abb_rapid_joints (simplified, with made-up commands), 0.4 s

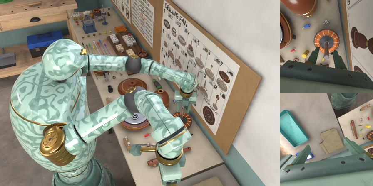R joints 118 -20 68 95 1 154 30, 399 -415 435, 0 0 -100, 0 100 0, 110. L joints 89 6 -82 43 114 -107 -35, 626 99 129, -1 0 -100, 96 -27 -1, 45. Torso joints 317. Base. Camera 287 -738 1103, 9 71 -70, 99 -13 -1
T_ROB_R: MoveAbsJ [118.2,-19.5,68.5,95.4,1.0,153.8,30.0], v10, fine, tool0;
T_ROB_R: g_MoveTo 110.0;
T_ROB_L: MoveAbsJ [89.1,6.4,-82.4,43.4,113.9,-107.3,-34.8], v10, fine, tool0;
T_ROB_L: g_MoveTo 45.3;
Set_torso [316.8];
Set_base [0.0,0.0,0.0];

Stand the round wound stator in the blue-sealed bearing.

T_ROB_L: MoveAbsJ [88.1,6.1,-82.4,42.5,112.5,-105.8,-35.9], v30, fine, tool0;
Set_base [0.0,-0.2,0.0];
